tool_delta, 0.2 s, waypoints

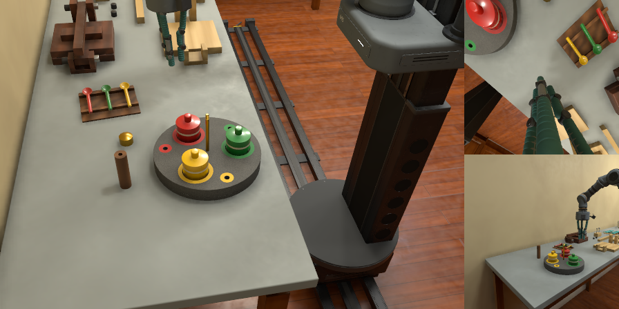R -130 638 1052, 6 100 -5, -96 4 -29, 23. Base. Camera 1647, 2 68 73, 100 -3 0

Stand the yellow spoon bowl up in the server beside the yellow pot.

R497515507504511525500 B500500500
